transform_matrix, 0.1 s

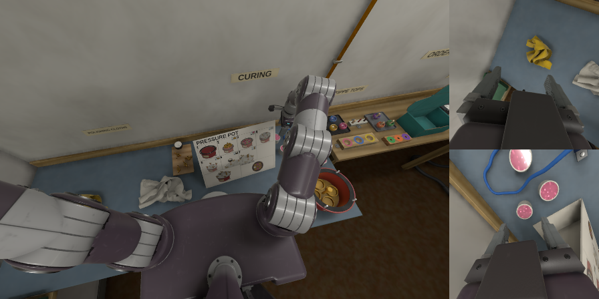R 503 -435 136, 4 -2 -100, -94 33 -4, 70. L 233 560 377, 21 46 -86, 30 -87 -39, 94. Base. Camera 8 -14 882, 49 -10 -87, -20 -98 0
right matrix: -0.332 -0.942 0.040 0.503 -0.943 0.331 -0.020 -0.435 0.006 -0.044 -0.999 0.136; gripper: 0.070
left matrix: 0.930 0.302 0.211 0.233 0.178 -0.869 0.462 0.560 0.323 -0.392 -0.861 0.377; gripper: 0.094
base: 0.000 0.000 0.000

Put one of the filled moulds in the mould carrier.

right matrix: -0.332 -0.943 0.015 0.498 -0.943 0.332 -0.006 -0.423 0.001 -0.016 -1.000 0.098
left matrix: 0.929 0.303 0.212 0.232 0.178 -0.869 0.462 0.560 0.324 -0.391 -0.861 0.378
